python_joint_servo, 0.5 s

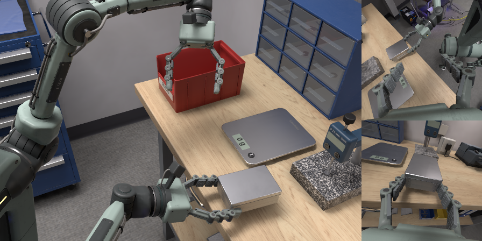R joints 114 1 -105 107 -151 57 -78, 556 260 42, 75 59 -31, 62 -79 0, 79. L joints 159 10 120 80 47 115 47, 418 419 203, 18 -71 -68, -97 -25 1, 100. Torso joints 232. Camera 632 -253 729, -26 70 -67, 94 35 0
right.servo_j([1.989, 0.025, -1.841, 1.860, -2.632, 0.989, -1.356])
right.gripper.move(0.079)
left.servo_j([2.768, 0.182, 2.086, 1.392, 0.814, 2.016, 0.828])
left.gripper.move(0.100)
torso.move(0.232)

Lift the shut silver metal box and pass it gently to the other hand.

right.servo_j([2.029, 0.038, -1.812, 1.857, -2.577, 0.977, -1.387])
right.gripper.move(0.066)
left.servo_j([2.768, 0.181, 2.086, 1.393, 0.814, 2.015, 0.827])
